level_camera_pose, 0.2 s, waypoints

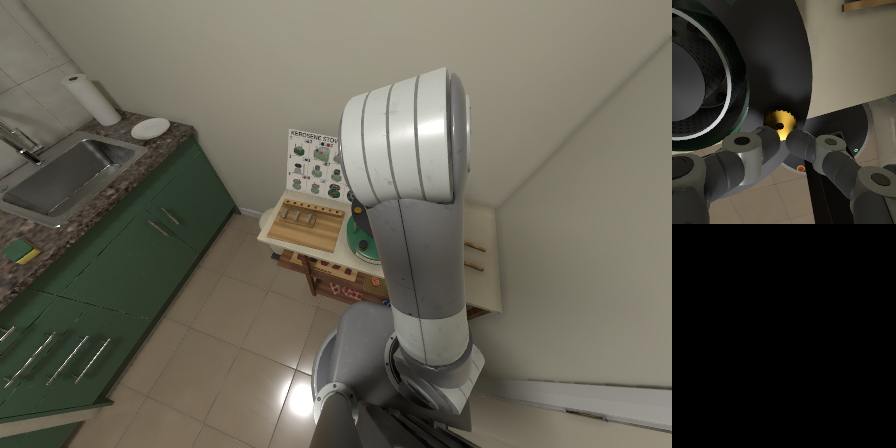R 253 654 415, 1 100 -1, 79 -1 -62, 4, tips 0 -15 173, 30 94 176, 0 12 176, -30 96 176. Base. Camera 1708, 0 84 54, 100 0 0
R563664354501600499579499438004t500500500i500500500m500500500r500500500 B500500500

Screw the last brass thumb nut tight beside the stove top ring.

R564665354502600499578498438000t500519491i500501500m500468481
